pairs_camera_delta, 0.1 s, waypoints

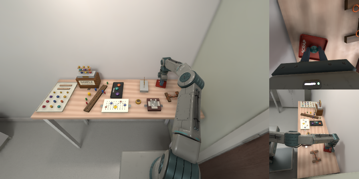R 248 -59 999, 0 70 71, -1 71 -70, 29. Head 0 46. Camera 696, 0 -70 -72

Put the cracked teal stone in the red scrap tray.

position x=+1 y=+2 z=+2 rotation rx=+0.2 ry=-0.3 rz=-0.2 grip=+16 | head pan=-0.1 tilt=+0.0
